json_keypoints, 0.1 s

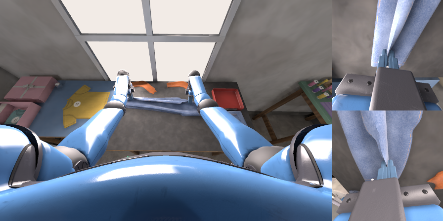R 590 -196 41, -35 0 -94, 94 -1 -35, 4. L 624 291 41, -17 -1 -98, -98 0 17, 5. Base. Head 0 62. Camera 95 0 815, 47 0 -88, 0 -100 0
{"right": {"points": [631.3, -195.7, 153.2, 578.8, -196.0, 44.7, 600.8, -196.1, 36.6]}, "left": {"points": [644.4, 291.9, 158.9, 611.2, 290.6, 42.9, 636.1, 290.7, 38.5]}, "base": [0.0, 0.0, 0.000], "head": [-0.001, 1.082]}

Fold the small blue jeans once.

{"right": {"points": [632.5, -195.5, 150.8, 578.8, -195.9, 42.8, 603.3, -196.1, 33.7]}, "left": {"points": [643.1, 294.2, 155.5, 609.2, 293.1, 39.6, 635.6, 293.2, 35.0]}}
